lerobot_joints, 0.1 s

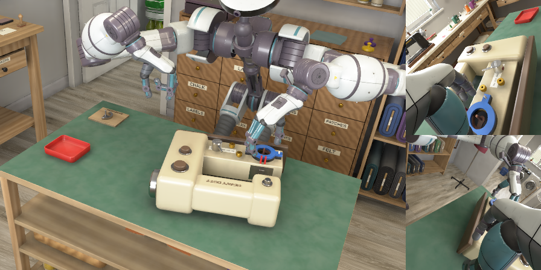R joints 121 38 -56 95 116 -95 -42, 690 -91 212, 0 0 -100, -27 96 0, 26, tips 21 26 153, 22 90 154, 9 54 93. L joints 148 71 -97 118 90 -63 21, 688 280 143, 1 -1 -100, -87 49 -1, 87, tips 21 -4 153, 34 -111 155, 9 -112 155. Torso joints 278. Base. Camera 1873 537 874, -80 -31 -52, -41 91 8
{"right_j1.pos": 121.1, "right_j2.pos": 38.5, "right_j3.pos": -56.1, "right_j4.pos": 94.9, "right_j5.pos": 115.9, "right_j6.pos": -94.8, "right_j7.pos": -42.0, "right_grip.pos": 22, "right_thumb_x.pos": 21.4, "right_thumb_y.pos": 25.9, "right_thumb_z.pos": 152.9, "right_index_x.pos": 22.1, "right_index_y.pos": 90.3, "right_index_z.pos": 154.4, "right_middle_x.pos": 8.6, "right_middle_y.pos": 54.3, "right_middle_z.pos": 93.0, "left_j1.pos": 148.2, "left_j2.pos": 71.3, "left_j3.pos": -97.3, "left_j4.pos": 118.4, "left_j5.pos": 90.0, "left_j6.pos": -62.9, "left_j7.pos": 20.7, "left_grip.pos": 73, "left_thumb_x.pos": 20.9, "left_thumb_y.pos": -3.8, "left_thumb_z.pos": 153.2, "left_index_x.pos": 33.5, "left_index_y.pos": -111.4, "left_index_z.pos": 154.9, "left_middle_x.pos": 8.8, "left_middle_y.pos": -111.6, "left_middle_z.pos": 154.5, "t1.pos": 277.9, "forward.pos": 0.0, "left.pos": 0.0, "turn_left.pos": 0.0}

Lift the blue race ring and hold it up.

{"right_j1.pos": 121.0, "right_j2.pos": 38.5, "right_j3.pos": -56.1, "right_j4.pos": 94.9, "right_j5.pos": 115.9, "right_j6.pos": -94.7, "right_j7.pos": -42.1, "right_grip.pos": 22, "right_thumb_x.pos": 21.4, "right_thumb_y.pos": 25.7, "right_thumb_z.pos": 152.9, "right_index_x.pos": 21.8, "right_index_y.pos": 89.6, "right_index_z.pos": 154.5, "right_middle_x.pos": 8.5, "right_middle_y.pos": 54.3, "right_middle_z.pos": 93.8, "left_j1.pos": 148.3, "left_j2.pos": 71.5, "left_j3.pos": -98.5, "left_j4.pos": 118.5, "left_j5.pos": 89.7, "left_j6.pos": -61.9, "left_j7.pos": 20.5, "left_grip.pos": 74, "left_thumb_x.pos": 21.0, "left_thumb_y.pos": -3.9, "left_thumb_z.pos": 153.3, "left_index_x.pos": 33.5, "left_index_y.pos": -111.7, "left_index_z.pos": 154.9, "left_middle_x.pos": 8.8, "left_middle_y.pos": -111.9, "left_middle_z.pos": 154.6, "t1.pos": 278.7, "forward.pos": 0.0, "left.pos": 0.0, "turn_left.pos": 0.0}
